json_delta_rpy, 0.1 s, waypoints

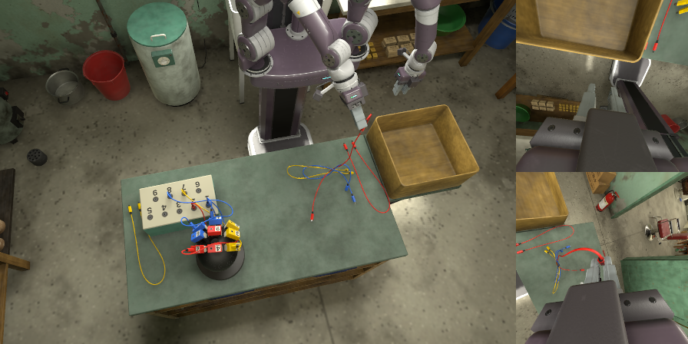R 465 54 508, 61 32 -72, 78 -12 61, 11. L 210 374 250, 0 -2 -100, -1 -100 2, 26. Base. Camera 974 -369 1446, -40 9 -91, 20 98 1

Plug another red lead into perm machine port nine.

{"right": {"position": {"x": 5.5, "y": -18.3, "z": 92.7}, "rotation": {"roll": 9.9, "pitch": 2.2, "yaw": -6.8}, "grip": 0.00}, "left": {"position": {"x": 0.3, "y": -0.2, "z": 0.1}, "rotation": {"roll": 0.1, "pitch": 0.0, "yaw": 0.0}}, "base": {"forward": 0.0, "left": 0.1, "turn_left": 0.0}}
